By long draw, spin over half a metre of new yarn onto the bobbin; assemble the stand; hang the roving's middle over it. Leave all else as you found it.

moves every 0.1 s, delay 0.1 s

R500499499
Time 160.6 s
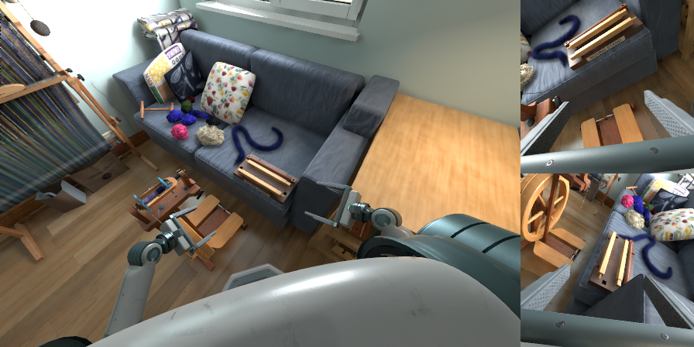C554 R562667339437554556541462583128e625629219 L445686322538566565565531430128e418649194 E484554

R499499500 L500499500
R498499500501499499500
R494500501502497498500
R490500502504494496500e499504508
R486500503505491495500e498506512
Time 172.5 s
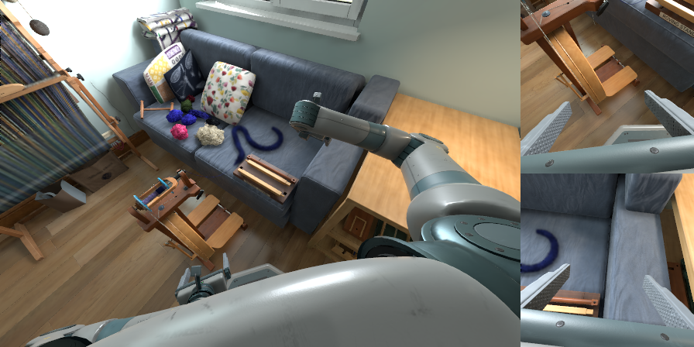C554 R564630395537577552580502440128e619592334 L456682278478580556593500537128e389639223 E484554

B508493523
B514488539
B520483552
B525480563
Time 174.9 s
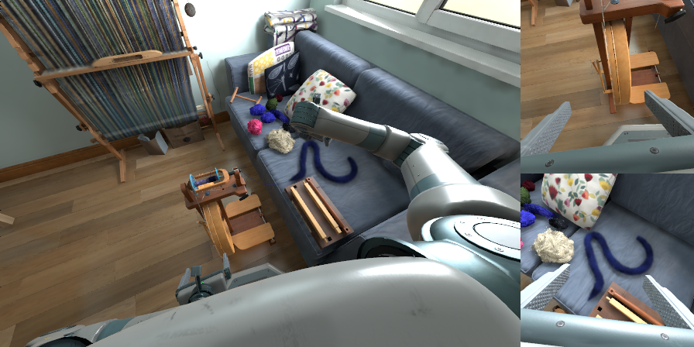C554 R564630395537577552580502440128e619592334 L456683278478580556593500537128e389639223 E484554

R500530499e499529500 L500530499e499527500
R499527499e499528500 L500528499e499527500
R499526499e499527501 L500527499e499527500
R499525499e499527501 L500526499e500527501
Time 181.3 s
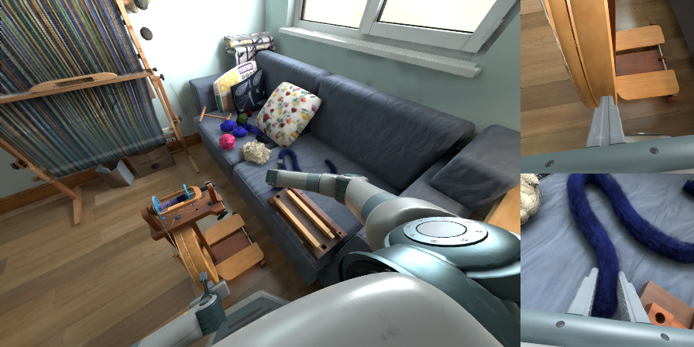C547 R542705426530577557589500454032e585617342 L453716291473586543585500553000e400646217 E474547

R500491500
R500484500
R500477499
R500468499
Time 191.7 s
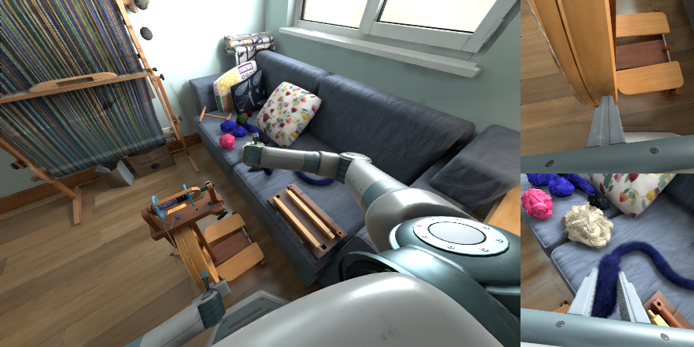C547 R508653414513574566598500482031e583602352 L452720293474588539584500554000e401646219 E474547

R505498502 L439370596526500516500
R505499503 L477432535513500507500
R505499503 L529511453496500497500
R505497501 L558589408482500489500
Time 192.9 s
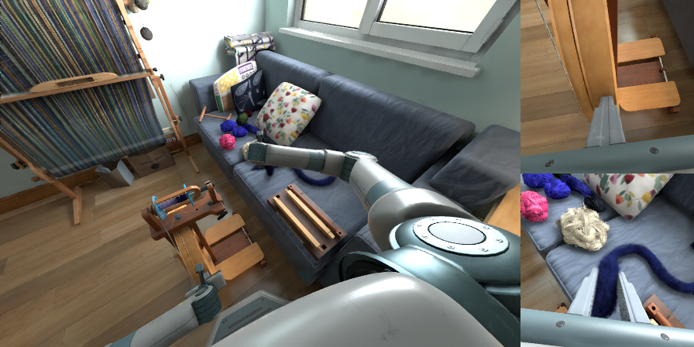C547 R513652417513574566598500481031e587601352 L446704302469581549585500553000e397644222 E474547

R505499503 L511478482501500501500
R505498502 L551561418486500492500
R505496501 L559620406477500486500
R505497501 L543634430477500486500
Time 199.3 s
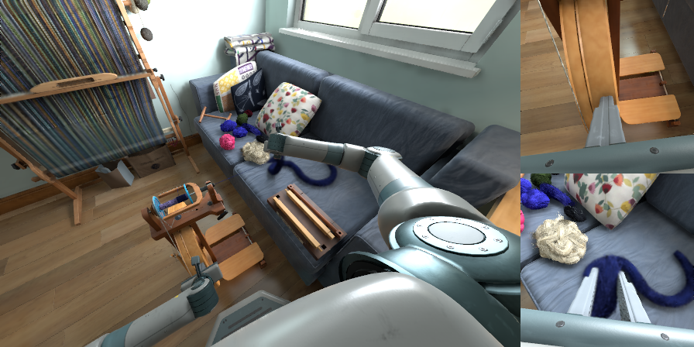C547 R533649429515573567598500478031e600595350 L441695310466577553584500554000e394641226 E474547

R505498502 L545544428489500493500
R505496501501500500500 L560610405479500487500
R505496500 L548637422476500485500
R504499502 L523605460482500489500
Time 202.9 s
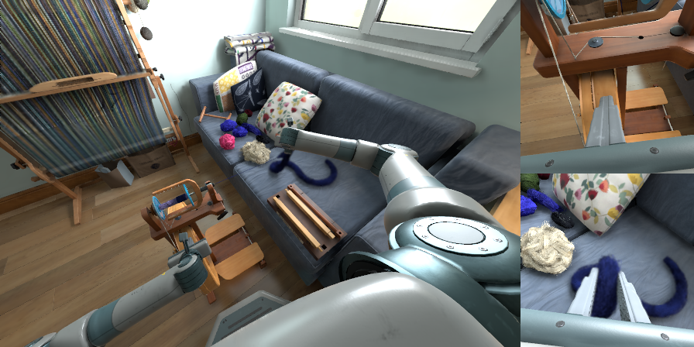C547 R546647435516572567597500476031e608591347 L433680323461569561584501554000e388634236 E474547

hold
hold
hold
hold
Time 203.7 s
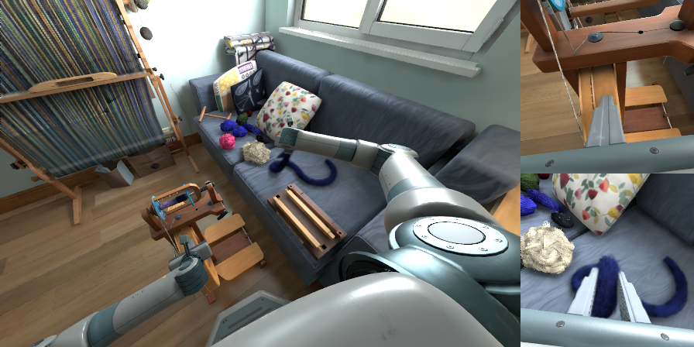C547 R546647435516572567597500476031e608591347 L437684317462572559584500554000e389635234 E474547

R505497501 L560641404473500483500
R504498502 L533624444477500486500e523515480
R504499503 L510575480486499491500e508504499
R504498502 L488498516501500499500e491493511
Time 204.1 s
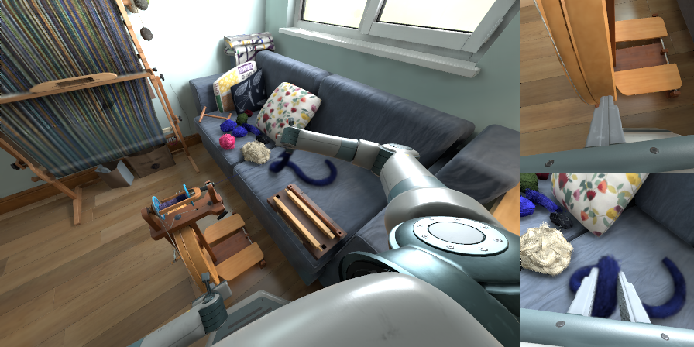C547 R547647436516572567597500476031e609590347 L455724288475589538584501553000e401646219 E474547

R505497501 L471429545514500508500
R505497501 L452383574523500514500
R505498501501501500500 L436362600527500517500
R505498502 L457400565519499512500
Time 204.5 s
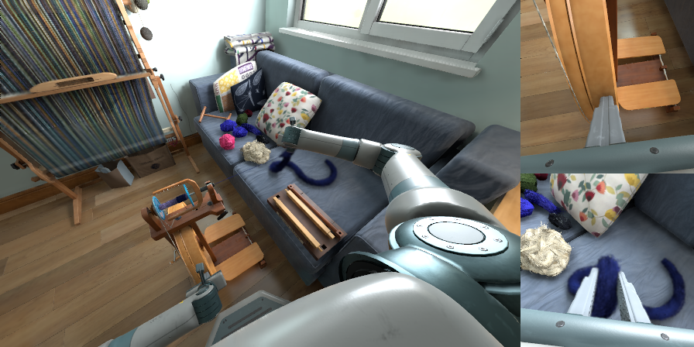C547 R549647437516572567597500476031e609590347 L446705302469582548585501553000e396643224 E474547

R505499503 L509477483503500502500
R505498502 L550560419487500492500
R505496500 L559619406478500486500
R504496500 L543634430476500485500
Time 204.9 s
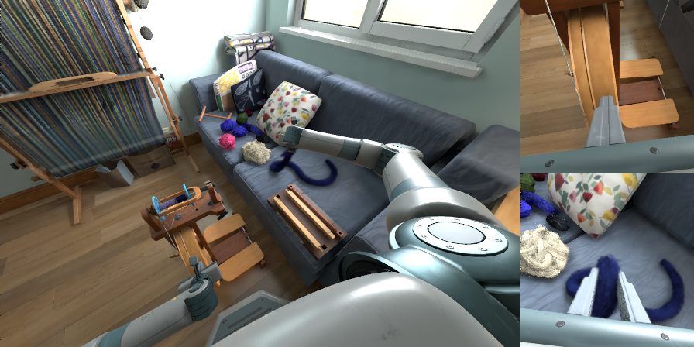C547 R550647437517572567597500475031e610590346 L448698300468580551584500553000e394641226 E474547

R504499502 L519596467
R504499503 L498531501494500496500
R505498502 L477454535509500505500
R505497501 L460399562520500512500
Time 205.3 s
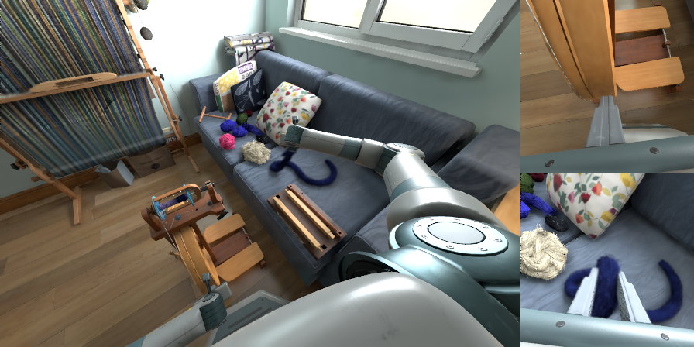C547 R552647438517572567597500475031e611589346 L454725290476590537584501554000e401646219 E474547

R505498501 L442368591526500516500
R505498502 L444379587524499514500
R505499503 L488448518509499505500
R505498502 L536527440492500495500
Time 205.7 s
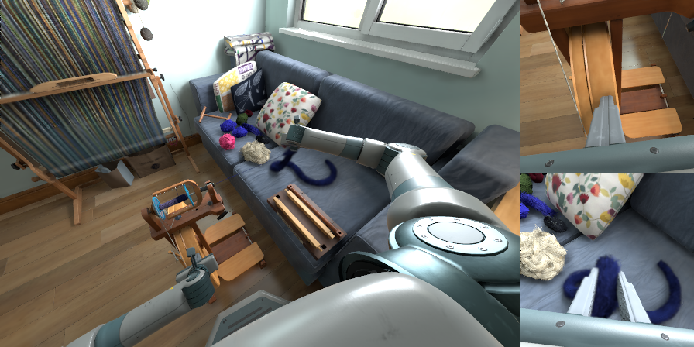C547 R553647439517572567597500475031e612589346 L438689314464574556584500554000e392639230 E474547

R505496500 L559600406480500488500
R505495500 L552637416475500485500
R504498501 L528615453480500488500e521514485
R504500503500501499500 L506561487489500492500
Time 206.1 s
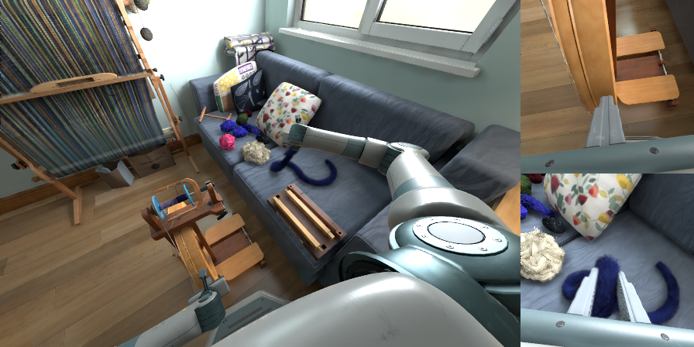C547 R555646440517572567597500475031e613588346 L453717291473587541584501554000e399645221 E474547

R504499502 L485482522504500501500
R504497502 L468418550517500509500
R505497501 L449377580525500515500
R505497501 L436364599526500517500
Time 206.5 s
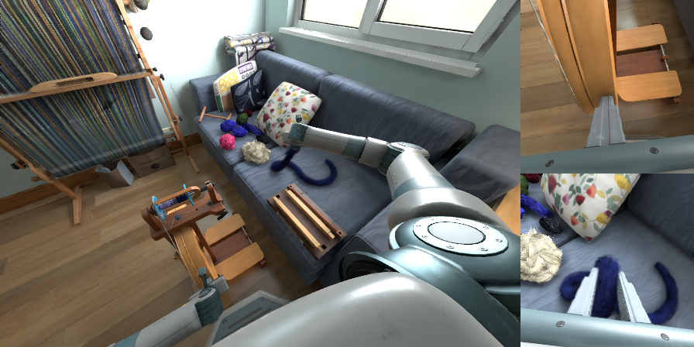C547 R556646441518572567597500474031e613588346 L450713296472585544585500553000e398644222 E474547

R505498502 L466416551515499510500
R504499502 L520494466498499499500
R505498501 L556575411484500490500
R505495500 L558628407476500485500
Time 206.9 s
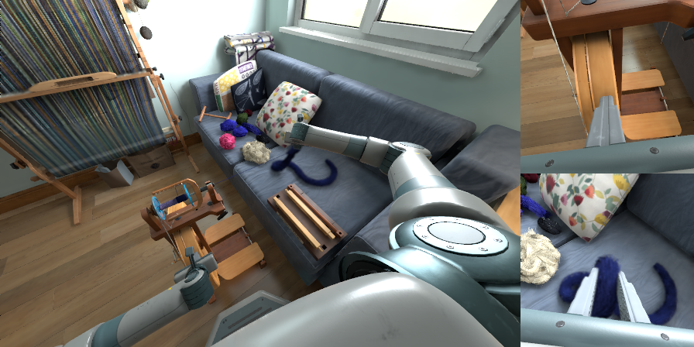C547 R558646441518572567597499474031e614587345 L443691306466577554584500554000e391638230 E474547

R505497501 L537629438478500486500
R504499503 L514586474
R504499503 L493515509497500498500
R505498501 L474441540512500507500
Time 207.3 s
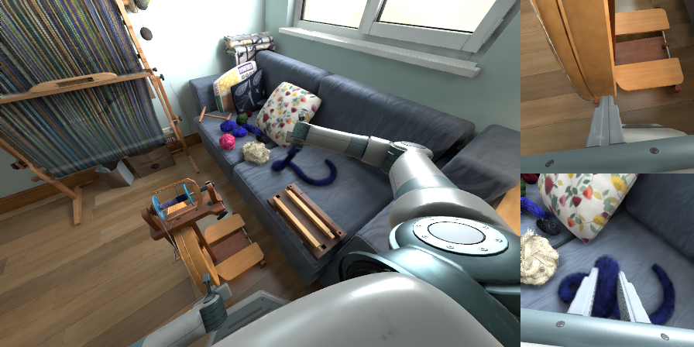C547 R559646442518572567597500474031e614587345 L455726288476590536584501554000e401646219 E474547

R505497501501501500500 L457391568522500513500
R505497501 L439365595527500516500
R505498502 L450390577521499513500e470471543
R505499502 L498462500505500504500
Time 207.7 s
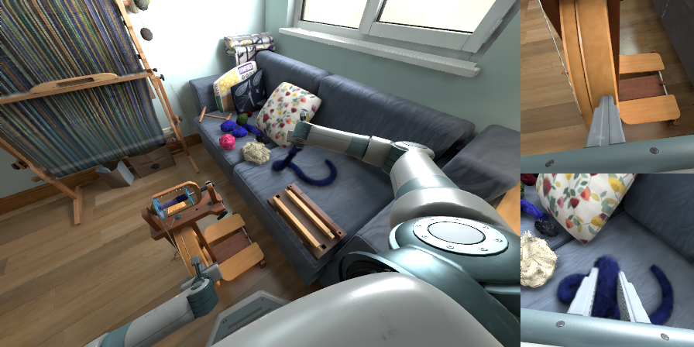C547 R561645443519571568596500474031e615587345 L439691313465575556584500554000e391638231 E474547

R505498502 L544544430489500493500
R505496500 L560610405479500487500
R505495500 L548637422476500485500
R504498501 L523605460481500488500
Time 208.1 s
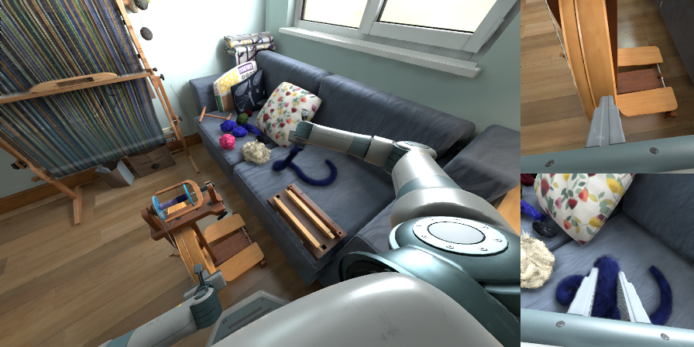C547 R563645444519571568596500474031e615586345 L451707295470584546584500554000e396643224 E474547

R504499503 L502547494491500494500
R504499502 L481468529506500503500
R505497501 L464409556518500511500
R505497501 L445372586526500516500
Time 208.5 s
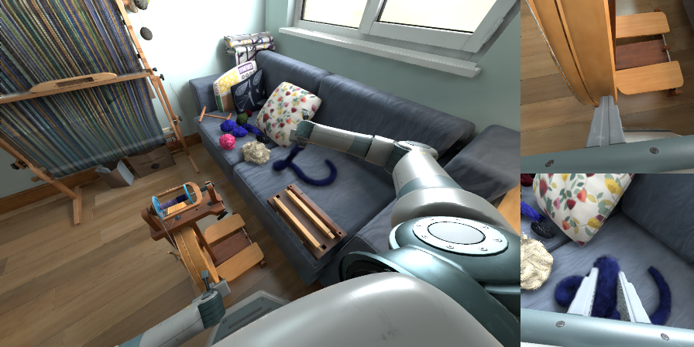C547 R564645444519571567596500474031e616586344 L452721293474588539584501554000e400645221 E474547

R505498501 L437370596526499516500
R504499503 L476433536512499507500
R504499503 L528511453495500497500
R505496501 L558588408482500489500
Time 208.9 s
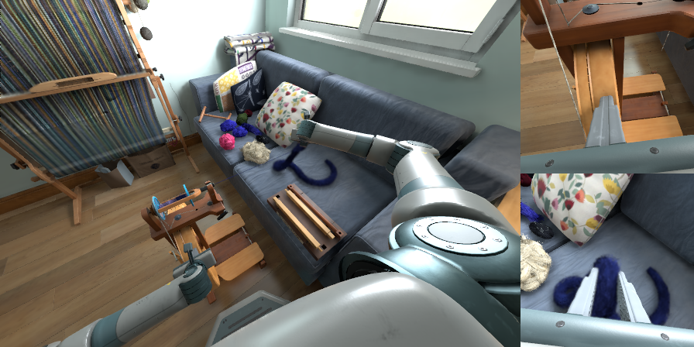C547 R566645445519572567596500474031e617585344 L439688313464574556584500554000e390637232 E474547

R506495499 L556634410476500485500
R505497500 L533622445479500487500
R504499502500501500500 L511574480
R504499503 L489498516500500499500
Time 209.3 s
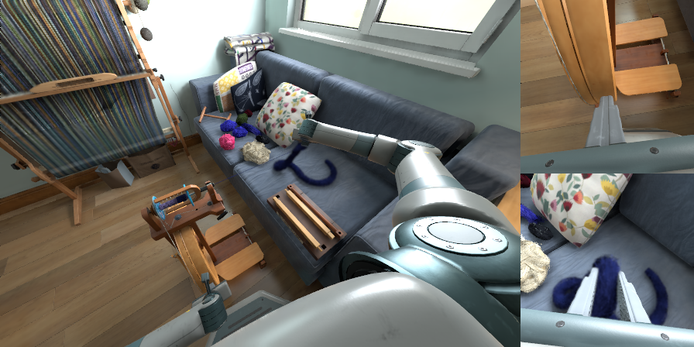C547 R567644446519571568596500474031e617585344 L454724289475589538584501554000e400646220 E474547

R505497502 L471429545514500508500
R505497501 L452384574523500514500
R506497501 L436363600527500517500e461465551
R505498501 L458403564519499511500e475476537
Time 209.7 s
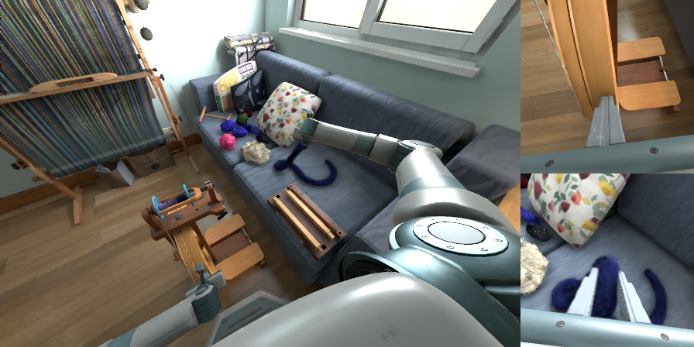C547 R569644447519571567596500473031e618585344 L446704302469582548585500553000e396643224 E474547

R505499502 L510478482502500501500
R504498502 L550561420487500492500
R505496500501500500500 L559619406478500486500
R504496500 L543634430477500486500
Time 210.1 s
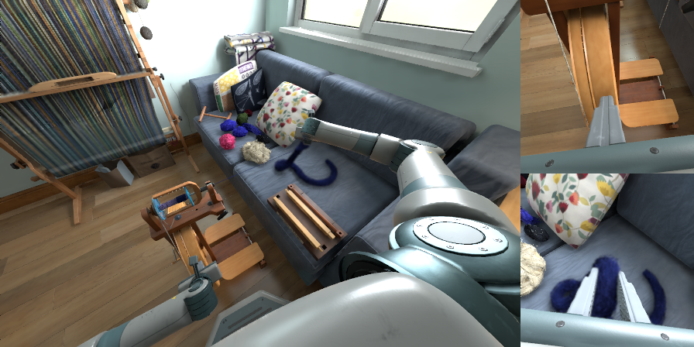C547 R571644447519571567596500473031e619584343 L447698300468580550584500554000e393640227 E474547

R504499502 L519596467483500489500
R504499502 L498531501494500496500
R505498502 L477454535509500505500
R505497501 L460399561520500512500
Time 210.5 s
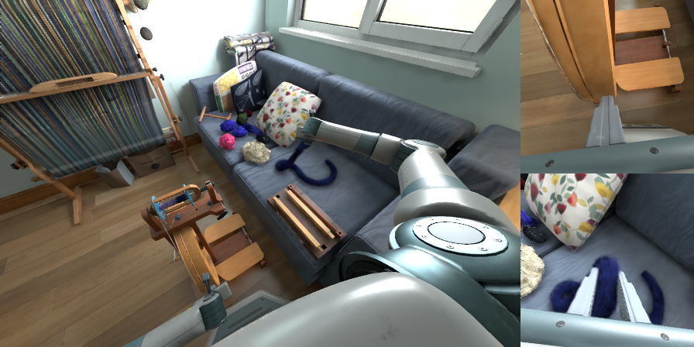C547 R572644448519571568596500473031e619584343 L454725290476590537584501554000e401646220 E474547

R505497501 L442368591526500516500
R505498501 L434369602526499516500
L447407582519499512500
L471449544
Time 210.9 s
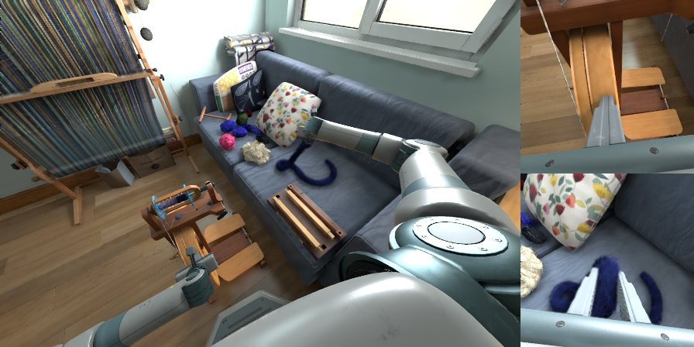C547 R573643449519571568596500473031e620583343 L437688316463573557584500554000e391638231 E474547

hold
hold
hold
L499499500
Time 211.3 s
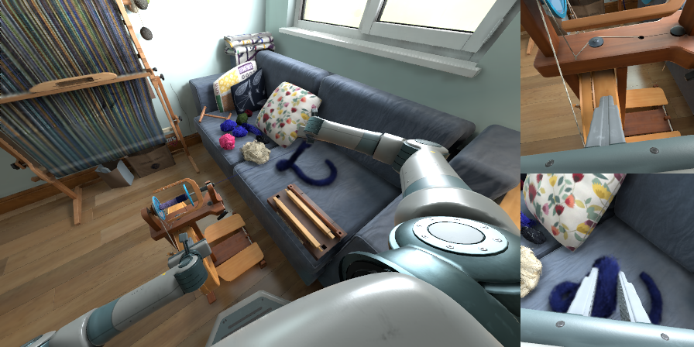C547 R574643449519571568596500473031e620583343 L432680323460569561584500554000e388634236 E474547

hold
hold
L499499499
hold
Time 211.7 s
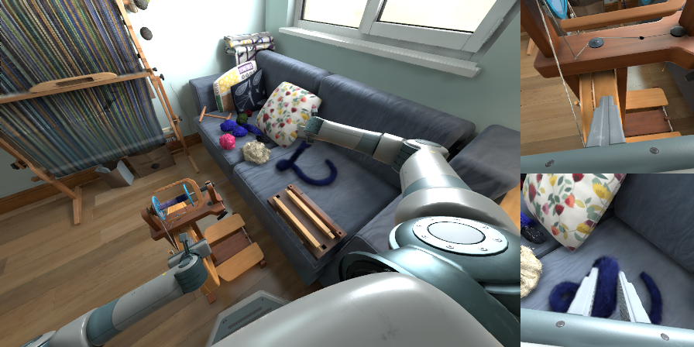C547 R574643449519571568596500473031e620583343 L432680323460568561584500554000e388634236 E474547

hold
hold
hold
hold
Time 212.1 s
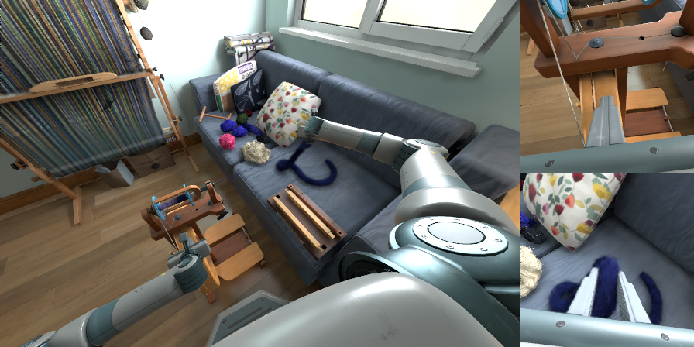C547 R574643449519571568596500473031e620583343 L432680323460568561584500554000e387634236 E474547

hold
hold
R501498500 L533533446492500494500
R503498501500501500500 L564569399484500489500
